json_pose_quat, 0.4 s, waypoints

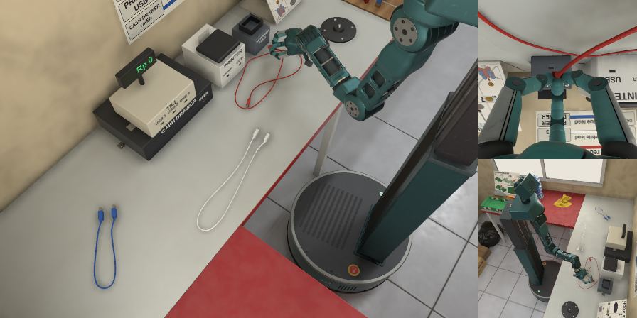R 513 -247 869, 79 -14 -59, 45 79 42, 8, tips 0 -15 152, 14 8 152, 4 -2 146. Base. Camera 104 759 1918, 25 -43 -87, -89 -46 -3
{"arm": {"position": [0.513, -0.247, 0.869], "rotation": [0.443, 0.315, 0.835, 0.082], "gripper": 0.008, "thumb": [0.000, -0.015, 0.152], "index": [0.014, 0.008, 0.152], "middle": [0.004, -0.002, 0.146]}, "base": [0.000, 0.000, 0.000]}

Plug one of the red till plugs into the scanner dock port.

{"arm": {"position": [0.523, -0.262, 0.861], "rotation": [0.442, 0.315, 0.836, 0.077], "gripper": 0.000, "thumb": [0.001, -0.002, 0.145], "index": [-0.001, -0.005, 0.141], "middle": [0.006, -0.004, 0.144]}}
